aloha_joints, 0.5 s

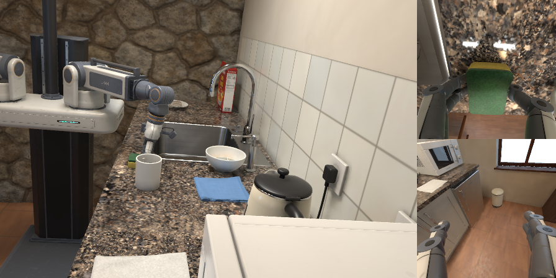R joints 14 96 4 44 -51 39, 653 -184 176, 79 36 -50, 40 -92 -3, 126, tips 0 -75 146, 12 74 147, -12 74 147. L joints 47 91 4 7 -98 134, 342 438 20, 1 -17 -99, 100 1 0, 54, tips 0 37 146, 12 -34 147, -12 -34 147. Torso joints 656. Camera 1507 500 511, -94 13 -32, 9 99 11
[0.818, 1.583, 0.004, 0.123, -1.704, 2.341, 0.43, 0.000, 0.037, 0.146, 0.012, -0.034, 0.147, -0.012, -0.034, 0.147, 0.245, 1.670, 0.004, 0.765, -0.895, 0.686, 1.00, 0.000, -0.075, 0.146, 0.012, 0.074, 0.147, -0.012, 0.074, 0.147, 0.656]

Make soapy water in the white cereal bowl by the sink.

[0.818, 1.613, 0.004, 0.124, -1.733, 2.344, 0.22, 0.000, 0.024, 0.143, 0.012, -0.020, 0.145, -0.012, -0.019, 0.144, 0.245, 1.670, 0.004, 0.765, -0.895, 0.686, 1.00, 0.000, -0.075, 0.146, 0.012, 0.074, 0.147, -0.012, 0.074, 0.147, 0.656]
